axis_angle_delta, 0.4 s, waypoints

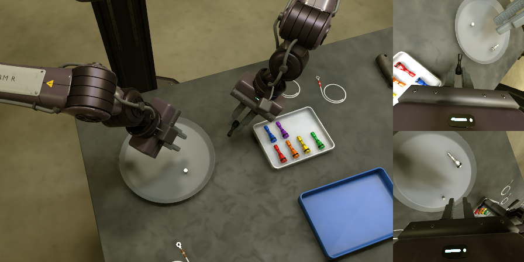R 466 21 90, 1 47 -88, -60 71 37, 20. L 453 172 67, 3 -45 -89, -72 -63 29, 15. Base. Camera 837 -70 824, -45 17 -88, 32 95 1

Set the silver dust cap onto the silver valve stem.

right position: 2.3 0.2 -2.1; rotation: -0.36 -0.28 0.89 49.7
left position: 0.8 9.8 -1.0; rotation: 0.44 0.22 0.87 45.1; gripper: 0.0
base: 0.0 0.0 0.0
